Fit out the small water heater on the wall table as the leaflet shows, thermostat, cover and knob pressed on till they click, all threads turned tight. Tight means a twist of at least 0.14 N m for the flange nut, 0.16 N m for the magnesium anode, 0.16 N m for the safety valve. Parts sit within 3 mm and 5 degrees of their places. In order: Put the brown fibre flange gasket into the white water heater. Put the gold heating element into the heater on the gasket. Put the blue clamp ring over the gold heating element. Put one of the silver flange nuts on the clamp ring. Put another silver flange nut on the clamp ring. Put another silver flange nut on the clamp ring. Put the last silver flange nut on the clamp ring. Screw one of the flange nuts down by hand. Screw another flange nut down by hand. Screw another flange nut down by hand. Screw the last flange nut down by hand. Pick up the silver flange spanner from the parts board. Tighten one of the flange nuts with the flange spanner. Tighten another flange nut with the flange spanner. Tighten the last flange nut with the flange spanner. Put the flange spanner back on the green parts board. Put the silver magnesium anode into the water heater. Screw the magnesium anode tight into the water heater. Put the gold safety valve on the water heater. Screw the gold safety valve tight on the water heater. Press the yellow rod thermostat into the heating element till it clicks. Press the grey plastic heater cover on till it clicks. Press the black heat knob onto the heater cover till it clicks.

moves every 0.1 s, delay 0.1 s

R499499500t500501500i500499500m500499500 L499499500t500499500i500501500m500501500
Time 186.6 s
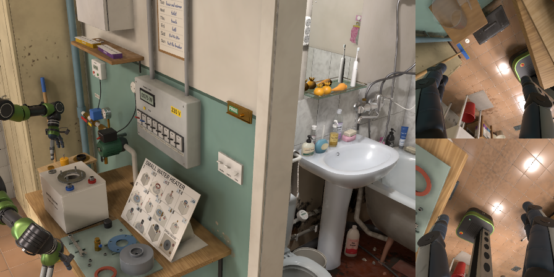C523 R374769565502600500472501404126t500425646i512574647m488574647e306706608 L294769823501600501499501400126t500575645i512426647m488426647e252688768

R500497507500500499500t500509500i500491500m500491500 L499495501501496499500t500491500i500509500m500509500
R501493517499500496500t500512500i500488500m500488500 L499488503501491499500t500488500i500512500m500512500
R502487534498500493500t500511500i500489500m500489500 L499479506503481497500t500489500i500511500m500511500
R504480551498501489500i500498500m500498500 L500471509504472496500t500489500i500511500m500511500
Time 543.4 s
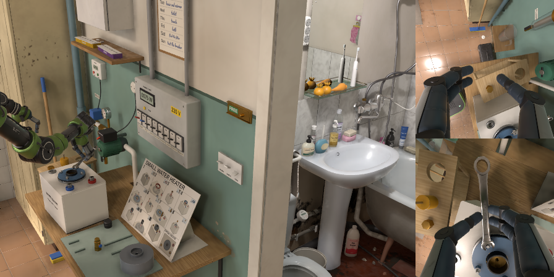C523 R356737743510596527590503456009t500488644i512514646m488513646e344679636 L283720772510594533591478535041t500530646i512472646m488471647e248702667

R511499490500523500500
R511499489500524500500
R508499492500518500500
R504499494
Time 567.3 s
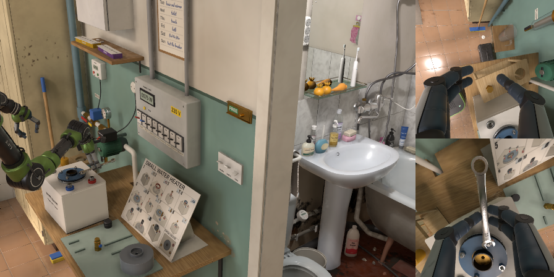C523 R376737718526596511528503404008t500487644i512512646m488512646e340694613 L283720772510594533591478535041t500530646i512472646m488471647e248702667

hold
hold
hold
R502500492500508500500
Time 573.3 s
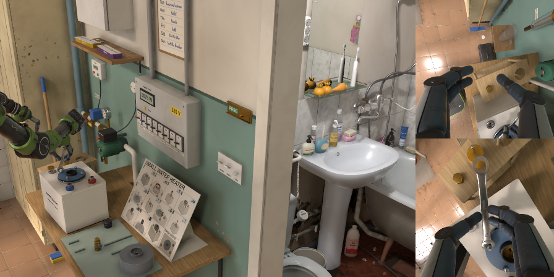C523 R331737736490596525598505517008t500487644i512513646m488512646e339677639 L283720772510594533591478535041t500530646i512472646m488471647e248702667

R497499494501494498500
hold
hold
R500499498
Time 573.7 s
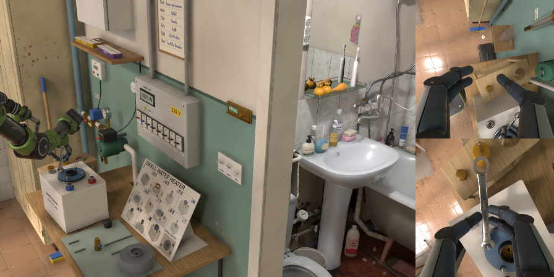C523 R330737735491596526597503524008t500487644i512513646m488512646e338677639 L283720772510594533591478535041t500530646i512472646m488471647e248702667

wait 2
R502500495
R503501491
R504501491
hold
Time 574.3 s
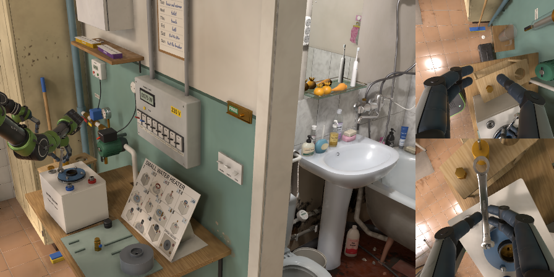C523 R330737734491596526597503524008t500487644i512513646m488512646e338678638 L283720772510594533591478535041t500530646i512472646m488471647e248702667

hold
R500499498
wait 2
R505499499500508500500
R510499499500516500500
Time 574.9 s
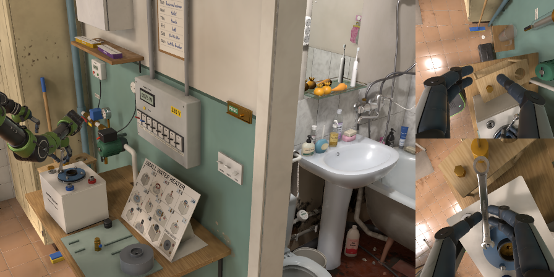C523 R331737733491596526597503524008t500487644i512513646m488512646e338679637 L283720772510594533591478535041t500530646i512472646m488471647e248702667

R514499499501523500500
R514499498501524500500
R511499498501518500500
hold
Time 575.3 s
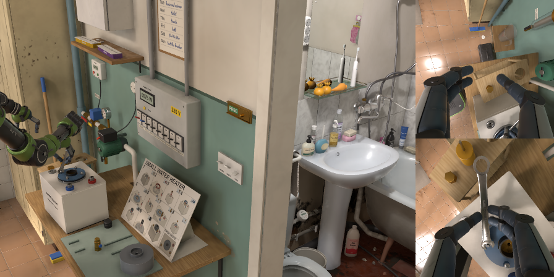C523 R334737734496596527600503504008t500487644i512513646m488512646e338682633 L283720772510594533591478535041t500530646i512472646m488471647e248702667

R503499498500504500500
hold
R500499498
hold
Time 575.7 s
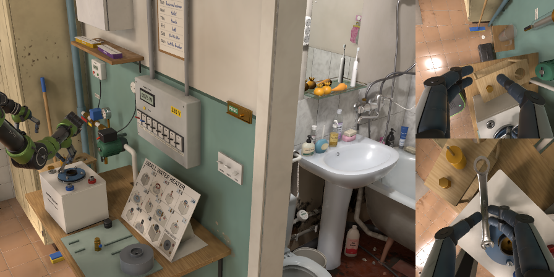C523 R336737733499596527600503495008t500487644i512513646m488512646e338683632 L283720772510594533591478535041t500530646i512472646m488471647e248702667

R502499498500505500500
R507499497500512500500
R511499496500520500500
R514499495500524500500
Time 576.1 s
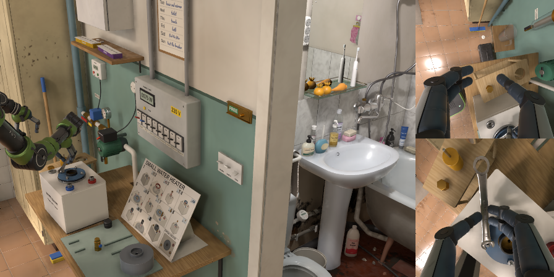C523 R337737733501596527599503487008t500487644i512513646m488512646e338684631 L283720772510594533591478535041t500530646i512472646m488471647e248702667

R515499494501526500500
R515499492501526500500
R512499493501522500500
R508498494
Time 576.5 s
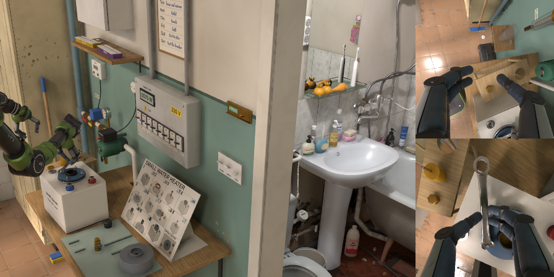C523 R342737732508596526592503460008t500487644i512513646m488512646e337688626 L283720772510594533591478535041t500530646i512472646m488471647e248702667

R504499496500507500500
hold
R501499498
hold
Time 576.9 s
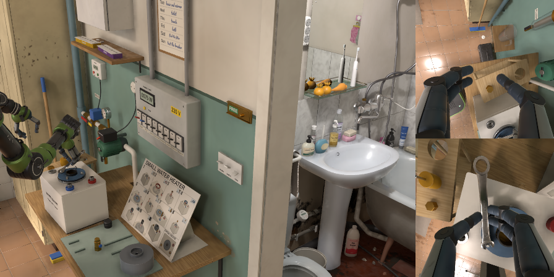C523 R343737731510596525588503452009t500487644i512513646m488512646e336689623 L283720772510594533591478535041t500530646i512472646m488471647e248702667

R501499498500501500500
R504499495500508500500
R508499493500516500500
R511499490501523500500
R512499488501526500500
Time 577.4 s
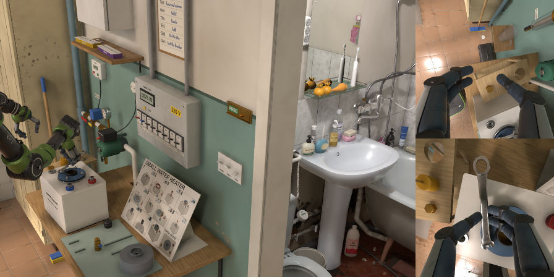C523 R344737731512596524584503446009t500487644i512513646m488512646e336690622 L283720772510594533591478535041t500530646i512472646m488471647e248702667

R512499487500527500500
R510499487500525500500
R508499489500518500500
hold
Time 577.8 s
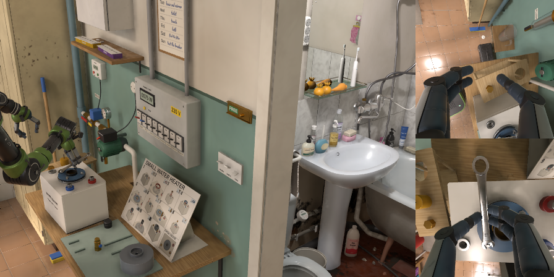C523 R348737728518596520566504425008t500487644i512513646m488512646e334693618 L283720772510594533591478535041t500530646i512472646m488471647e248702667

hold
R501499497500502499500
R501499497
hold
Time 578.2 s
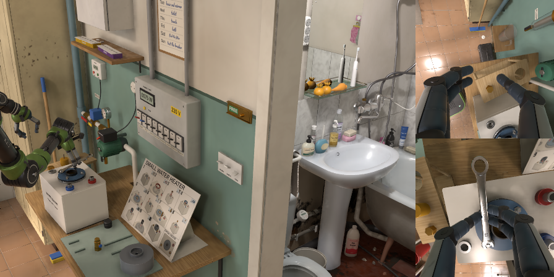C523 R349737726520596519559504419008t500487644i512512646m488512646e334694616 L283720772510594533591478535041t500530646i512472646m488471647e248702667

hold
R504500493500508500500
R506500489500516500500
R507500485500523500500
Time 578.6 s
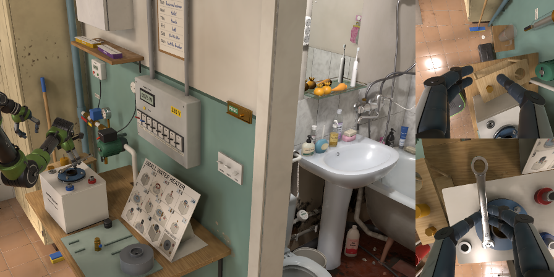C523 R349737726521596518557504418008t500487644i512512646m488512646e334694616 L283720772510594533591478535041t500530646i512472646m488471647e248702667

R507499484500524500500
R505500487500518500500
hold
R502500494
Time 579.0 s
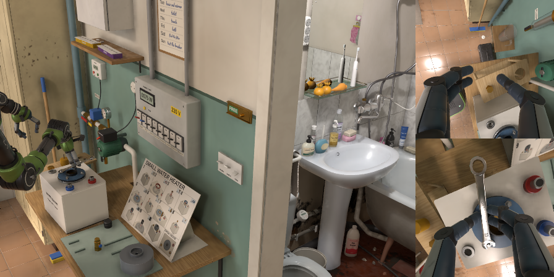C523 R351737723524596513536504407009t500486644i512512645m488512646e332695613 L283720772510594533591478535041t500530646i512472646m488471647e248702667

Rt500514494i500495498m500492497
hold
hold
R501500498499496500500
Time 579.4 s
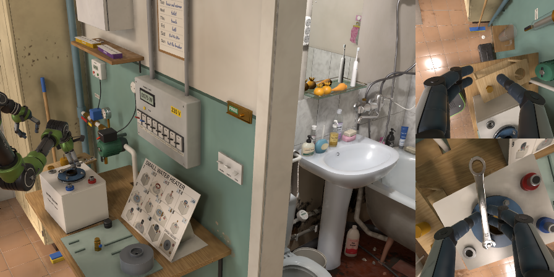C523 R351737722524596513533504406009t500486644i512512645m488512646e332696613 L283720772510594533591478535041t500530646i512472646m488471647e248702667

R500500500499492500500
R501499501500492500500
R502498502
R506496503
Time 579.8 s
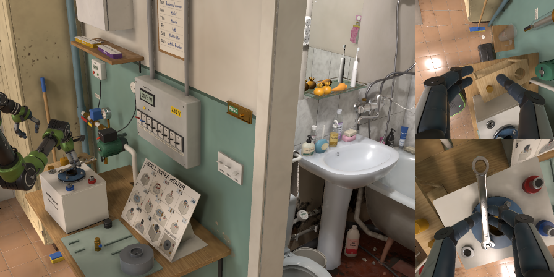C523 R351737723524596514539504408009t500487644i512513646m488512646e332695613 L283720772510594533591478535041t500530646i512472646m488471647e248702667

R509494505
R509492504
R508489502500499499500i500492497m500490496
R506485496501497499500
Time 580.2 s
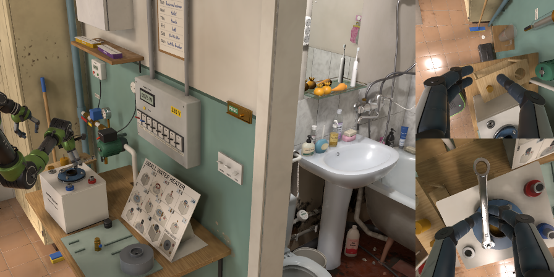C523 R352736724523596514540504408008t500488644i512514646m488513646e333694615 L283720772511594533591478535041t500530646i512472646m488471647e248702667

R505480487502493498500
R504480470503486498500
R505483453503480496500
R508490436503474495500
